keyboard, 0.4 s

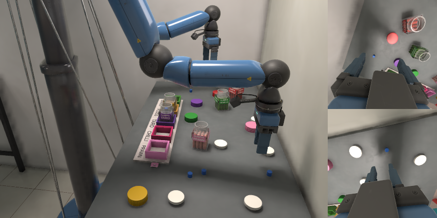R 278 449 631, -1 100 1, -16 1 -99, 36. L 217 369 1236, 0 100 0, 18 0 -98, 94. Base. Camera 541, -1 45 89, 100 2 0

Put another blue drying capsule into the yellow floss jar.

R> d25 f33 s25
